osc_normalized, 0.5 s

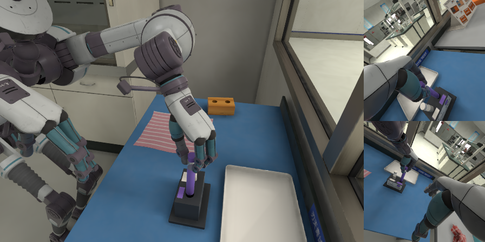R 582 -313 1108, 0 0 -100, 100 0 0, 119, tips 21 -14 152, 34 130 154, 9 130 155. L 797 -146 1019, 2 0 -100, -91 41 -2, 10, tips 23 -41 154, 25 -75 156, 5 -68 156. Base. Camera 913 -522 1411, -29 77 -57, 94 35 0

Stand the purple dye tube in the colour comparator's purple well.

[0.000, 0.000, 0.000, 0.000, 0.000, 0.000, -1.00, 0.000, 0.000, 0.000, 0.000, 0.000, 0.000, 0.000, 0.000, 0.000, -0.005, -0.002, -0.074, 0.000, 0.000, 0.000, 1.00, 0.000, 0.000, 0.000, 0.000, 0.000, 0.000, 0.000, 0.000, 0.000, 0.000, 0.000, 0.000]
